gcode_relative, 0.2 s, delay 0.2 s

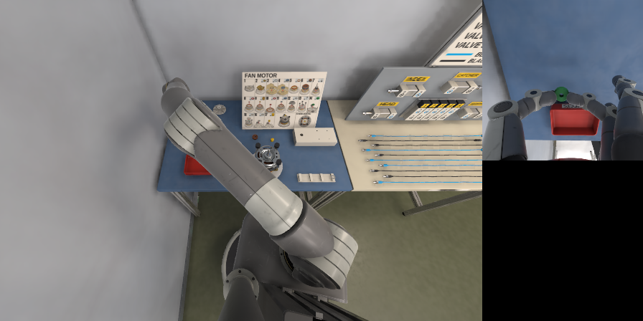R 508 535 87, 1 1 -100, 17 -99 -1, 17, tips 0 -23 158, 30 98 175, 0 17 160, -30 99 175. Base. Camera 3 171 873, 46 10 -88, 21 -98 0

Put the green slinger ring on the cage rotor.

G91 G1 X-13.9 Y-39.2 Z23.2 A0.0 B0.0 C0.0 S1.7
M100 (ring) 0.0 -2.2 0.6
